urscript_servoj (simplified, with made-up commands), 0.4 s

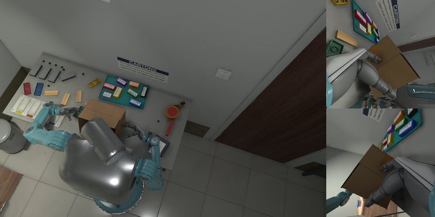R joints -3 15 -18 101 97 -63 32, 307 -2 155, -42 88 23, 75 48 -46, 96, tips 15 -12 123, 21 106 124, 4 105 125. L joints 1 55 -14 65 145 -93 0, 301 347 157, -39 -89 24, -77 45 45, 96, tips 15 12 123, 22 -106 124, 4 -110 125. Torso joints 355. Base. Camera -159 -287 1758, 41 5 -91, 30 -95 8
right: servoj([-0.0487, 0.2700, -0.3115, 1.7648, 1.6917, -1.1017, 0.5516])
right: rq_move(0)
right: set_thumb([0.015, -0.012, 0.123])
right: set_index([0.021, 0.106, 0.124])
right: set_middle([0.004, 0.105, 0.125])
left: servoj([0.0172, 0.9558, -0.2479, 1.1265, 2.5387, -1.6199, 0.0029])
left: rq_move(0)
left: set_thumb([0.015, 0.012, 0.123])
left: set_index([0.022, -0.106, 0.124])
left: set_middle([0.004, -0.110, 0.125])
set_torso([0.355])
set_base([0.000, 0.000, 0.0000])

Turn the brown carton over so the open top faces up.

right: servoj([-0.0407, 0.2928, -0.3679, 1.8478, 1.6021, -1.0553, 0.9776])
right: set_thumb([0.015, -0.013, 0.124])
right: set_index([0.021, 0.105, 0.124])
right: set_middle([0.005, 0.112, 0.125])
left: servoj([-0.0515, 1.0212, -0.2258, 1.2234, 2.5482, -1.5626, 0.3282])
left: set_middle([0.005, -0.114, 0.125])
